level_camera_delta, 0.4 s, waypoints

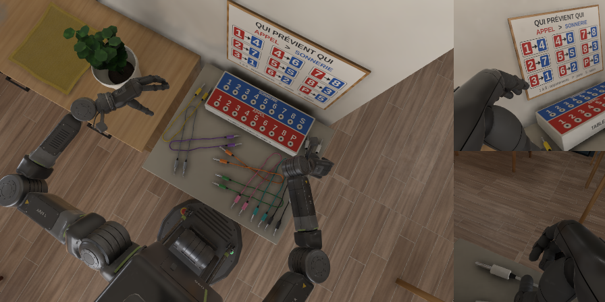R 373 1014 134, 21 87 45, 91 0 -42, 12, tips 17 26 105, 18 62 106, 6 44 73, -10 40 66, -21 39 59. L -231 823 303, 71 71 1, -54 55 -63, 96, tips 15 12 123, 21 -106 124, 4 -106 125, -13 -107 122, -28 -104 102. Base. Camera 1050, 0 99 15, 100 0 0

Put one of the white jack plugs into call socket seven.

R502502504500500500498t501502501i499503502m500500501r501500501l499500501 L500500500 B500500500
